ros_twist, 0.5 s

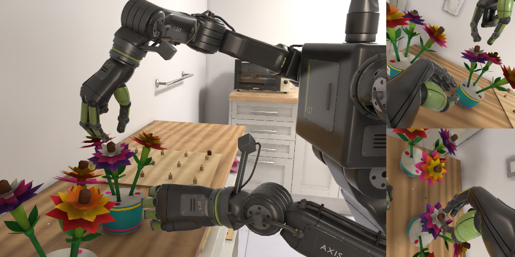R 550 81 246, -6 -34 -94, 82 52 -24, 23, tips 15 28 124, 24 65 125, 6 66 125, -10 40 65, -21 39 59. L 448 143 130, 30 -87 -40, -95 -25 -16, 11, tips 15 -34 124, 21 -60 125, 4 -60 125, -12 -60 122, -28 -62 109. Base. Camera 442 786 419, -7 -97 -23, -100 7 1

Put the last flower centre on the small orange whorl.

right_twist: {linear: {x: -0.065, y: -0.198, z: -0.004}, angular: {x: 0.04, y: -0.13, z: -0.70}}
right_gripper: {position: 0.023}
right_thumb: {thumb_x: 0.000, thumb_y: 0.000, thumb_z: 0.000}
right_index: {index_x: 0.000, index_y: 0.000, index_z: 0.000}
right_middle: {middle_x: 0.000, middle_y: 0.000, middle_z: 0.000}
right_ring: {ring_x: 0.000, ring_y: 0.000, ring_z: 0.002}
right_little: {little_x: 0.000, little_y: 0.000, little_z: 0.000}
left_twist: {linear: {x: -0.001, y: -0.002, z: 0.000}, angular: {x: 0.00, y: 0.00, z: 0.00}}
left_gripper: {position: 0.011}
left_thumb: {thumb_x: 0.000, thumb_y: 0.000, thumb_z: 0.000}
left_index: {index_x: 0.000, index_y: 0.000, index_z: 0.000}
left_middle: {middle_x: 0.000, middle_y: 0.000, middle_z: 0.000}
left_ring: {ring_x: 0.000, ring_y: 0.000, ring_z: 0.000}
left_little: {little_x: 0.000, little_y: 0.000, little_z: 0.000}
cmd_vel: {linear: {x: 0.000, y: 0.000}, angular: {z: 0.000}}
